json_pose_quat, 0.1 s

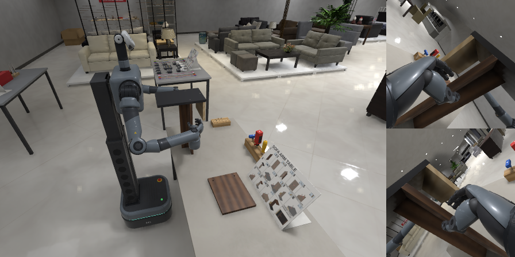R 450 -126 1048, -31 95 -1, 95 31 1, 45, tips 17 16 124, 26 78 125, 6 78 125, -15 78 121. L 441 142 1051, -30 -95 1, -95 30 0, 46, tips 17 -16 124, 26 -78 125, 6 -78 125, -15 -78 121. Base. Camera 196 -1303 1799, 18 81 -56, 98 -22 -1
{"right": {"position": [0.450, -0.126, 1.048], "rotation": [0.569, -0.412, -0.577, -0.416], "gripper": 0.045, "thumb": [0.017, 0.016, 0.124], "index": [0.026, 0.078, 0.125], "middle": [0.006, 0.078, 0.125], "ring": [-0.015, 0.078, 0.121]}, "left": {"position": [0.441, 0.142, 1.051], "rotation": [0.573, 0.417, -0.567, 0.419], "gripper": 0.046, "thumb": [0.017, -0.016, 0.124], "index": [0.026, -0.078, 0.125], "middle": [0.006, -0.078, 0.125], "ring": [-0.015, -0.078, 0.121]}, "base": [0.000, 0.000, 0.000]}

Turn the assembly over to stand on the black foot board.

{"right": {"position": [0.451, -0.106, 1.048], "rotation": [0.569, -0.413, -0.576, -0.417], "ring": [-0.016, 0.078, 0.121]}, "left": {"position": [0.450, 0.131, 1.049], "rotation": [0.573, 0.418, -0.567, 0.419], "index": [0.026, -0.078, 0.124]}}
